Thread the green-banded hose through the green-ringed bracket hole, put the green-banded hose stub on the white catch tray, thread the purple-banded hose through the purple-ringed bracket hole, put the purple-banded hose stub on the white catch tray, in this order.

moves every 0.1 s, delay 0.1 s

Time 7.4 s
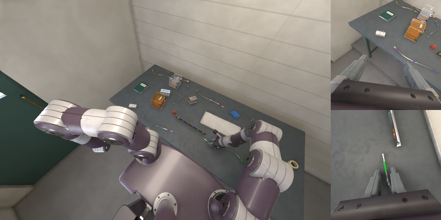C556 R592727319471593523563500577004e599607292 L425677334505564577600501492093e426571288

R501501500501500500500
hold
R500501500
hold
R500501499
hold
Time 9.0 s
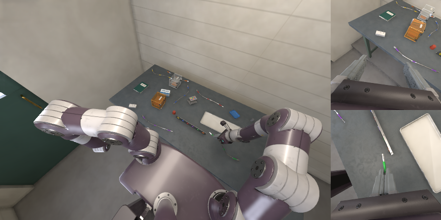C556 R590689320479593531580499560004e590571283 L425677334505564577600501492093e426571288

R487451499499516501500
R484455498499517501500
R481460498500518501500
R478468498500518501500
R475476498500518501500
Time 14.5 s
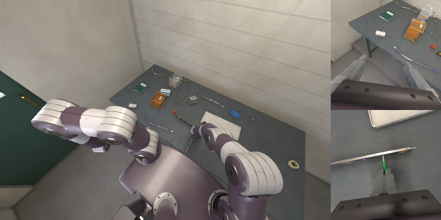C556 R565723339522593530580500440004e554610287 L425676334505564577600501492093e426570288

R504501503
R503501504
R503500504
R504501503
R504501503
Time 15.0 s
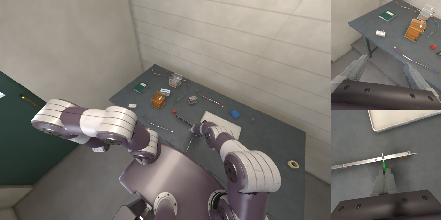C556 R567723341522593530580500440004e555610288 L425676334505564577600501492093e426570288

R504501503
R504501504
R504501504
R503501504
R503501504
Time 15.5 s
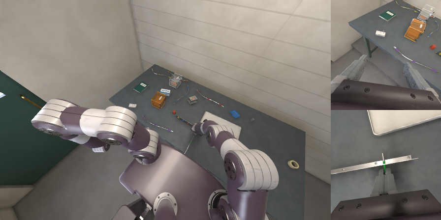C556 R569723343522593530580500440004e556610290 L425676334505564577600501492093e426570288

R503501502
hold
hold
hold
hold
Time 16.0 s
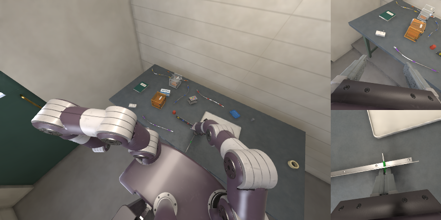C556 R569723344522593530580500440004e556610291 L425676334505564577600501492093e426570288

hold
R500501499500500500540
hold
hold
hold
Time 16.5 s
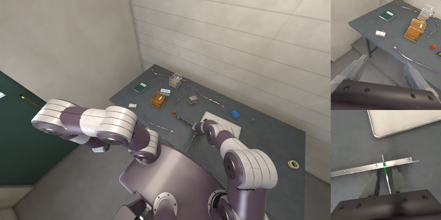C556 R569723344523593530580500440044e556610291 L425676334505564577600501492093e426570288

R501493499
R501476499
R503470503499500501500
R509483511496500503500
R515496518494500504500
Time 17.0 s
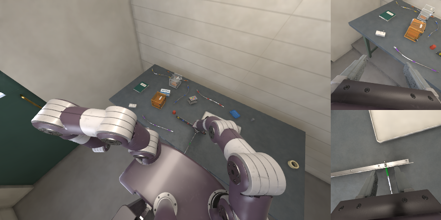C556 R571714346521594528580500440044e558600295 L425676334505564577600501492093e426570289

R517501521494499504500
R514506518496499503500
R508517509498500502500
R502524502500500501500
R499524500
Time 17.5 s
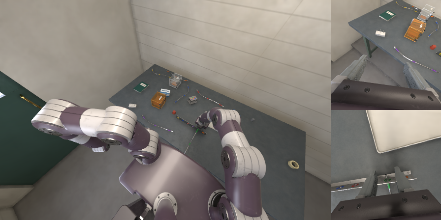C556 R576720352516597521581500441044e563605304 L425676333505564577600501492093e426570288

R499519500
hold
hold
R501500500
hold
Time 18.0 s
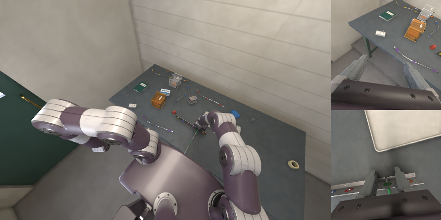C556 R576725352516596522581500441044e563610304 L425676334505564577600501492093e426570288

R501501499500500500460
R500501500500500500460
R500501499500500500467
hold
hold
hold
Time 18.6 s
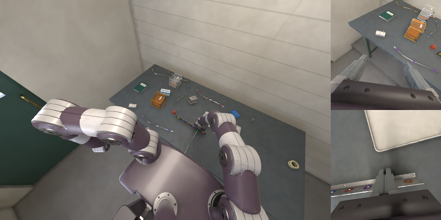C556 R575725352516596522581500441004e563610304 L425676334505564577600501492093e426570288

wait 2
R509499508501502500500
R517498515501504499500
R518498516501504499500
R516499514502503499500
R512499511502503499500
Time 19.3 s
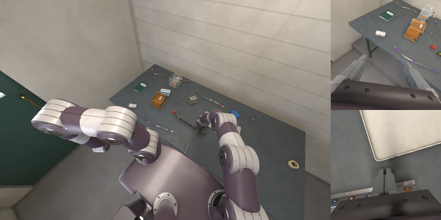C556 R581724358518596522578500437006e566613305 L425676333505564577600501492093e426570288

R509499508
R508499506501502499500
R507499505
R507499505501502500500
R507499504501502500500
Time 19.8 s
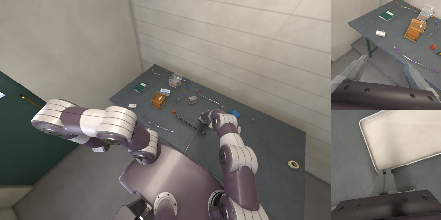C556 R586723362520595523576500435004e568615306 L425676334505564577600501492093e426570288

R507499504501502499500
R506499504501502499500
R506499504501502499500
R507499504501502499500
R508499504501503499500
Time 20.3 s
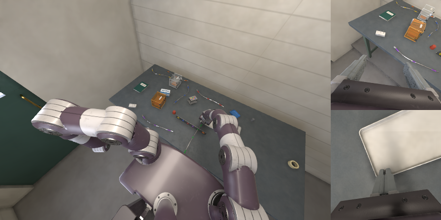C556 R589722365522595523573500432004e569616306 L425676334505564577600501492093e426570288

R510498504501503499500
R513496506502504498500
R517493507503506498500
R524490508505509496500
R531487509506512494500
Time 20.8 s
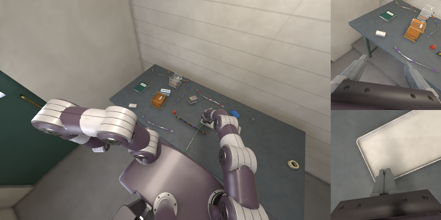C556 R596720367526593524567500426000e572617306 L425676334505564577600501492093e426570288

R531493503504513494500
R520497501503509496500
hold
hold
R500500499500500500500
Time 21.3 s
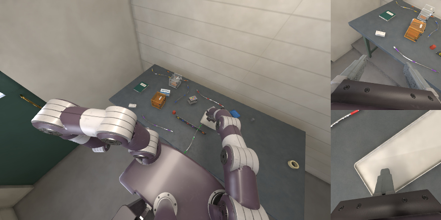C556 R605717368536590524555500417000e573619305 L425676334505564577600501492093e426570288

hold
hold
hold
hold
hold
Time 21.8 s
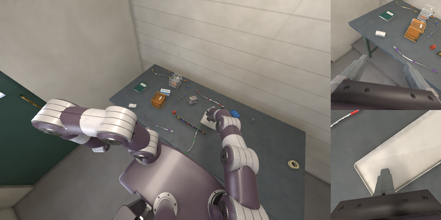C556 R605717368536590524555500417000e573619305 L425676334505564577600501492093e426570288

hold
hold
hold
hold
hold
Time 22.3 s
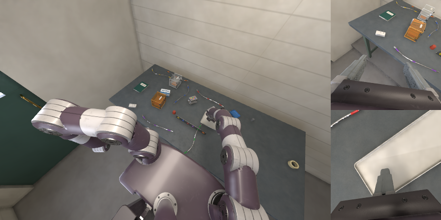C556 R605717368536590524555500417000e573619305 L425676334505564577600501492093e426570288

R479501489499493502536
R458502479497486503500
R451502476496484504500
R454502477496485504500
R463502480497487503500
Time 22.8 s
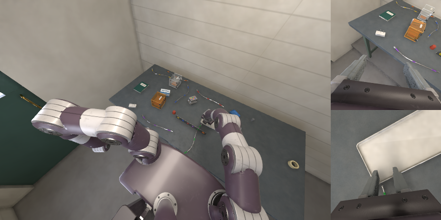C556 R589718361527593526570500428036e566609304 L425676334505564577600501492093e426570288

R473502484498491502500
R485502491498495502500
R495501496
hold
hold
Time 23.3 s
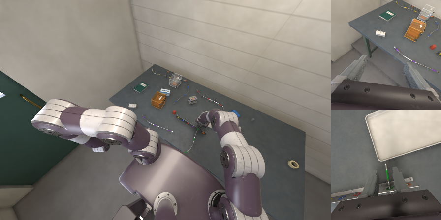C556 R579718356522594526577500437036e563606303 L425676334505564577600501492093e426570288

R500509498500500500488
R500516498
R500517498
R501514499
R501511499
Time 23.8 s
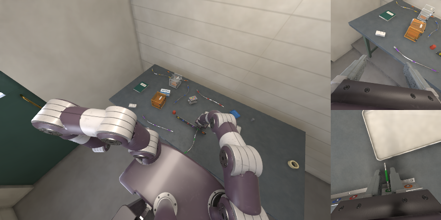C556 R579723356522594526577500437024e563612304 L425676334505564577600501492093e426570288

R501509499
hold
hold
hold
hold
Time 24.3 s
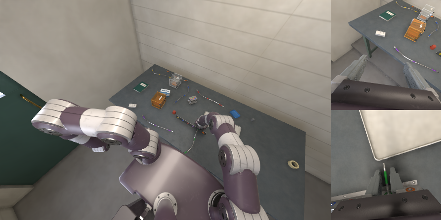C556 R579726356522594526577500437024e563614304 L425676334505564577600501492093e426570288

R500501499500499500476
hold
hold
hold
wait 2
R501499500
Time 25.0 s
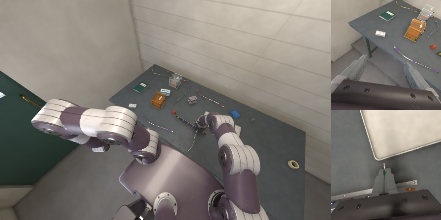C556 R579726356522594526578500437005e563614304 L425676334505564577600501492093e426570288

R502497501501501500500
R502496501
R502496501
R503497502
R504498503
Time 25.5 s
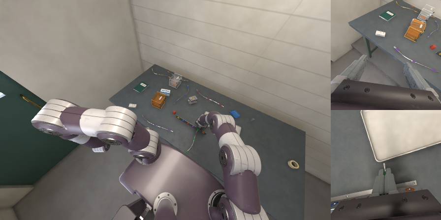C556 R580724357522594527577500437005e563612304 L425676334505564577600501492093e426570288

R504499503
R504499504
R504500503
R504500503
R504500504
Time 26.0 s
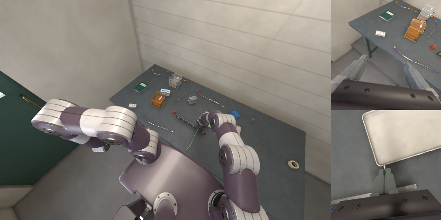C556 R582724359522594527577500437005e565612305 L425676334505564577600501492093e426570288

R505500505
R505500505
R505499506
R505499506
hold
